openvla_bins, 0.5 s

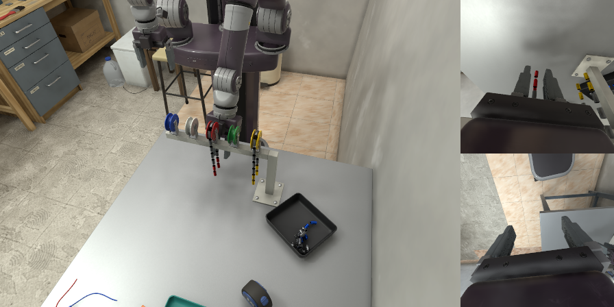R -247 -304 977, 4 67 74, 98 13 -17, 94. L -27 -4 885, -9 87 49, 92 26 -29, 28. Camera 742, -4 -67 -74

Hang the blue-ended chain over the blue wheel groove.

128 128 128 128 128 128 255 136 119 129 128 128 128 76
